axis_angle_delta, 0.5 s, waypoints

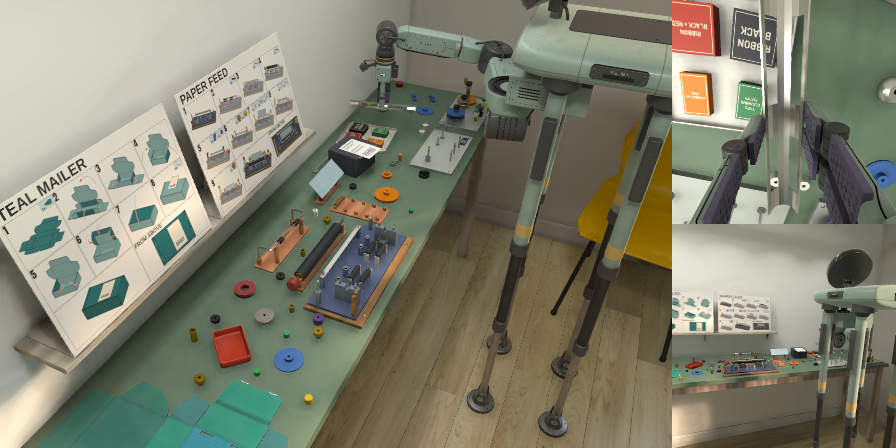R 692 -254 889, 1 -1 -100, 25 -97 1, 35. Base. Camera 16 1574 1826, 34 -72 -61, -91 -42 0

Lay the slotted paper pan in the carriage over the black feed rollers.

position: -6.0 17.2 2.6; rotation: 0.03 0.02 1.00 17.2; gripper: 3.3
